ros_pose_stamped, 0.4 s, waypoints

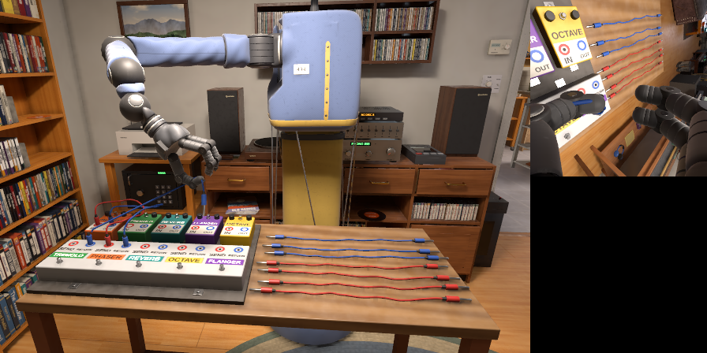R 749 -303 254, 4 71 -70, 25 68 69, 34, tips 0 -28 158, 15 28 160, -15 29 160. Base. Camera 1542 -36 537, -94 -13 -33, -13 99 -1
pose: {position: {x: 0.7491, y: -0.3033, z: 0.2540}, orientation: {x: -0.124, y: -0.915, z: -0.384, w: 0.031}}
gripper: {position: 0.0336}
thumb: {thumb_x: 0.0000, thumb_y: -0.0275, thumb_z: 0.1576}
index: {index_x: 0.0152, index_y: 0.0285, index_z: 0.1604}
middle: {middle_x: -0.0152, middle_y: 0.0286, middle_z: 0.1599}
base: {forward: 0.0000, left: 0.0000, turn_left: 0.000}

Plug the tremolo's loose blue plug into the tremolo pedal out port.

pose: {position: {x: 0.7493, y: -0.2931, z: 0.2544}, orientation: {x: -0.145, y: -0.913, z: -0.381, w: 0.031}}
gripper: {position: 0.0179}
thumb: {thumb_x: 0.0000, thumb_y: -0.0085, thumb_z: 0.1516}
index: {index_x: 0.0152, index_y: 0.0286, index_z: 0.1603}
middle: {middle_x: -0.0152, middle_y: 0.0288, middle_z: 0.1598}
base: {forward: 0.0001, left: 0.0002, turn_left: 0.000}
